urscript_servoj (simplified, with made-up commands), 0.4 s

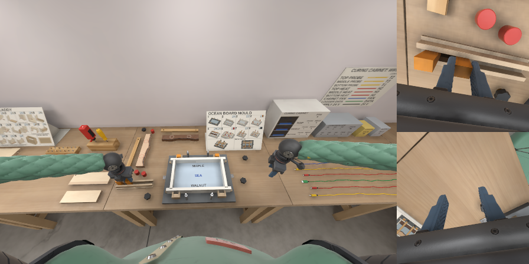R joints 89 76 -124 127 -114 62 -12, 502 -413 141, 0 0 -100, -93 36 0, 51. L joints 76 74 -120 123 59 -57 62, 483 421 60, 0 0 -100, 5 -100 0, 25. Torso joints 931. Base. Head 0 46. Camera 141 0 831, 69 0 -72, 0 -100 0
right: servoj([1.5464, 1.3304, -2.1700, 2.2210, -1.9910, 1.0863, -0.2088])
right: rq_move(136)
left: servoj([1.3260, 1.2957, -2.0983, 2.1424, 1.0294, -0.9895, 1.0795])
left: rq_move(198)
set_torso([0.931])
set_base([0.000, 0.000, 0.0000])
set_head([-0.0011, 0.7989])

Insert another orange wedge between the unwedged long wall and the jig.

left: servoj([1.3293, 1.2983, -2.0947, 2.1490, 1.0324, -0.9967, 1.0798])
left: rq_move(252)
set_base([0.000, 0.000, 0.0003])
set_head([-0.0002, 0.7964])
